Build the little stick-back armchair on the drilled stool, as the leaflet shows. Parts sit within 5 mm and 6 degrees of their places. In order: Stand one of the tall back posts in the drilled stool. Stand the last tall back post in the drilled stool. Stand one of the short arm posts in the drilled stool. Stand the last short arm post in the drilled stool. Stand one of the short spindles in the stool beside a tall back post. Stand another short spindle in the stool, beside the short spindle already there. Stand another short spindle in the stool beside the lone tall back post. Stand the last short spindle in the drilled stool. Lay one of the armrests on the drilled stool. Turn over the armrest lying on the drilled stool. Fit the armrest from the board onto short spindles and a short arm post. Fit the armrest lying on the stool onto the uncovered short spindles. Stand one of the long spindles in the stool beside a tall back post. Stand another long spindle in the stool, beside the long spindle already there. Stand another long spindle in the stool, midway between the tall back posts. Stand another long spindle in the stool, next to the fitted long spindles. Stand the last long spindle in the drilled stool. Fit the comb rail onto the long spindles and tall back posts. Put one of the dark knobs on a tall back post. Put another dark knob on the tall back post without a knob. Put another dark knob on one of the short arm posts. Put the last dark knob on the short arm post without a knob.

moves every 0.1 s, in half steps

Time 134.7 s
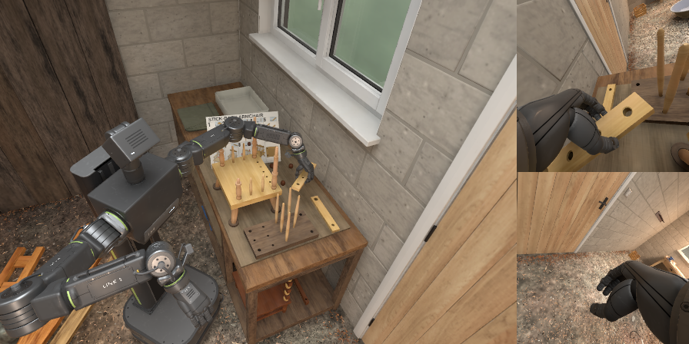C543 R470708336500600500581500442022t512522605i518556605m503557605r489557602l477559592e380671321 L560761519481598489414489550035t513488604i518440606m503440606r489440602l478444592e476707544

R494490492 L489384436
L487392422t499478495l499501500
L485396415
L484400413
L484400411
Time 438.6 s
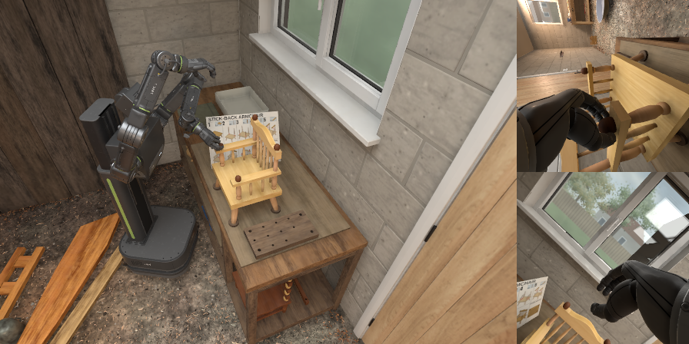C543 R453645545542588524576452544021t512523604i518556605m503557605r489557602l477558592e386675487 L458736549570564530460500592025t512480604i519443605m505442605r492464547l482465543e418689631

Lt500504500i500494500m500496500r500502502l500501501
Li501494500r500501503l500502505
L497500501i501494500m500497500r500502506l500501504
hold
L497488501t501503500i501494500m500497500r500500503l500500501
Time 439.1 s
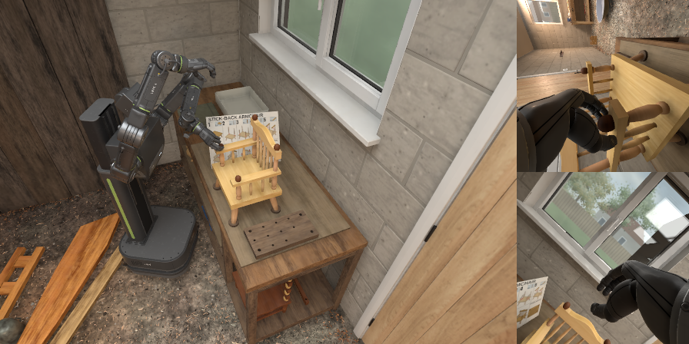C543 R453645545542588524576452544021t512523604i518556605m503557605r489557602l477558592e386675487 L458736550570564530460500592034t512484604i520436605m505437605r492466553l482466547e418689631

L498468499i501494500r500500502l500500501
L496452511t500505500i500494500m500495500r500500502l500500501e478486516
L490444530t500510500i500493500m500490500l501500501
L482444562t500510500i499493500m500490500l501501502
L475446593t500508500
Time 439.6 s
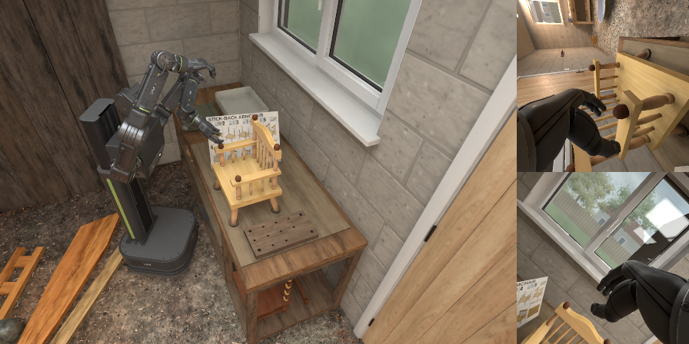C543 R453645545542588524576452544021t512523604i518556605m503557605r489557602l477558592e386675487 L457726556570564530460500592056t513494605i520426605m505426605r492466555l482467549e413688636

L470450614l500500501
L467452624e436534620
L466452626e431542617
L464454625
L469460610
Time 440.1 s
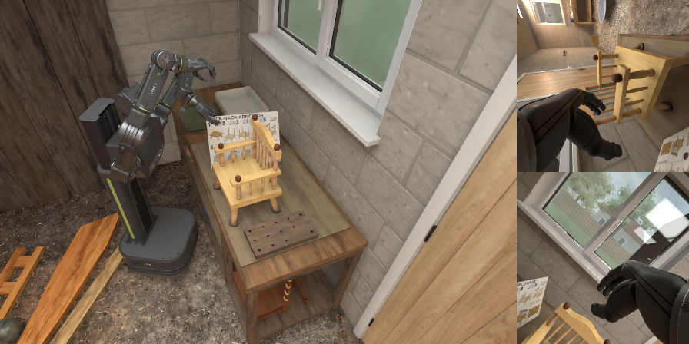C543 R453645546542588524576452544021t512523604i518556605m503557605r489557602l477558592e386675487 L450716581571564530461501592060t512497605i519424605m505425605r492466555l482467550e400695661

L476470587
L484482556
L491490527
hold
hold
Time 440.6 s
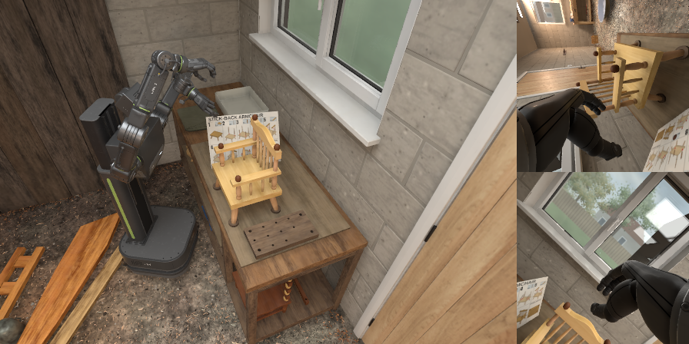C543 R453645546542588524576452544021t512523604i518556605m503557605r489557602l477558592e386675487 L448713591570564530461500592060t512497605i519424605m505425605r492466555l482467550e394702670

hold
hold
hold
hold
hold
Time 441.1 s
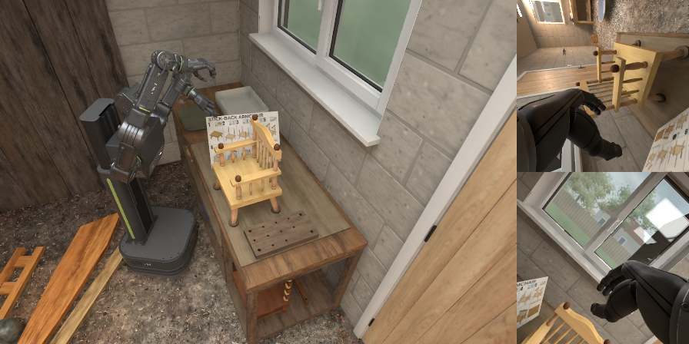C543 R453645546542588524576452544021t512523604i518556605m503557605r489557602l477558592e386675487 L448713591570564530460500592060t512497605i519424605m505425605r492466555l482467550e395702670

hold
hold
hold
hold
hold
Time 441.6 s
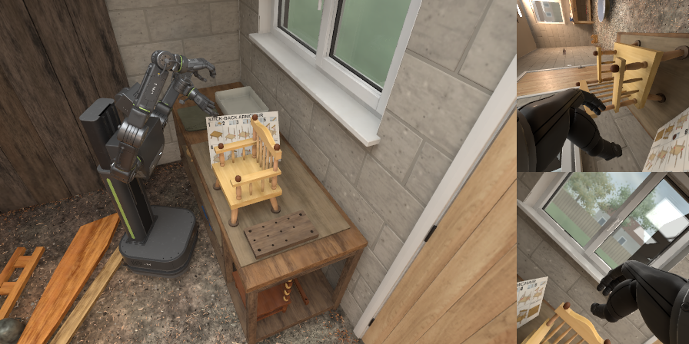C543 R453645546542588524576452544021t512523604i518556605m503557605r489557602l477558592e386675487 L448713591570564530460500592060t512497605i519424605m505425605r492466555l482467550e395702670

done
